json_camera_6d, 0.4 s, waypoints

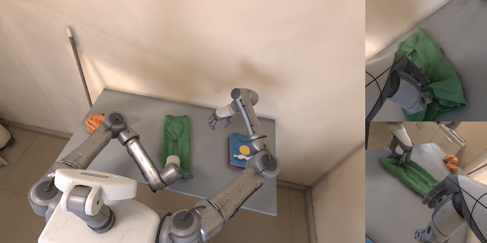R 201 29 1201, -1 62 79, -100 2 -3, 53, tips 13 16 134, 25 85 135, 7 86 135, -11 86 132. L -35 255 1181, -1 59 81, 0 81 -59, 1, tips 18 -47 130, 24 -63 134, 6 -64 134, -11 -62 132. Base. Camera 1104, 1 -62 -79
{"right": {"position": [0.201, 0.029, 1.201], "rotation": [0.039, 0.786, -0.617, -0.999, 0.024, -0.032], "gripper": 0.053, "thumb": [0.013, 0.016, 0.134], "index": [0.025, 0.085, 0.135], "middle": [0.007, 0.086, 0.135], "ring": [-0.011, 0.086, 0.132]}, "left": {"position": [-0.035, 0.255, 1.181], "rotation": [1.000, 0.007, 0.010, 0.000, 0.811, -0.585], "gripper": 0.001, "thumb": [0.018, -0.047, 0.130], "index": [0.024, -0.063, 0.134], "middle": [0.006, -0.064, 0.134], "ring": [-0.011, -0.062, 0.132]}, "base": [0.000, 0.000, 0.000]}

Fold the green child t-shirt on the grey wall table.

{"right": {"position": [0.201, 0.029, 1.202], "rotation": [0.039, 0.786, -0.617, -0.999, 0.023, -0.033], "gripper": 0.053, "thumb": [0.013, 0.017, 0.134], "index": [0.025, 0.085, 0.135], "middle": [0.007, 0.085, 0.135], "ring": [-0.011, 0.085, 0.132]}, "left": {"position": [-0.035, 0.253, 1.186], "rotation": [1.000, 0.006, 0.012, 0.002, 0.808, -0.589], "gripper": 0.000, "thumb": [0.020, -0.067, 0.121], "index": [0.022, -0.046, 0.128], "middle": [0.006, -0.055, 0.131], "ring": [-0.011, -0.060, 0.132]}, "base": [0.000, 0.000, 0.000]}
